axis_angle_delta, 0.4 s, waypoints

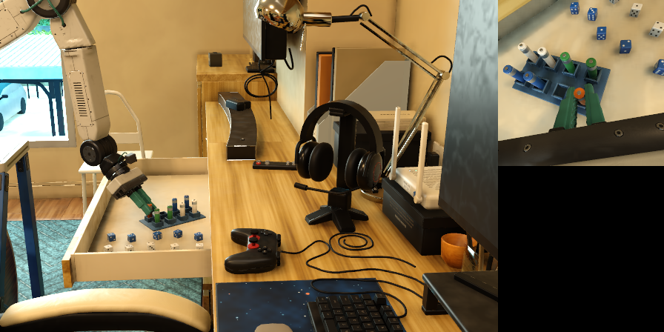R 141 -627 40, -34 -64 -69, -88 48 0, 13. Camera -1417 -784 651, 95 -8 -30, -8 -100 0

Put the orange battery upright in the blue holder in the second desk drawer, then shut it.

position: 0.0 0.0 0.0; gripper: 2.6
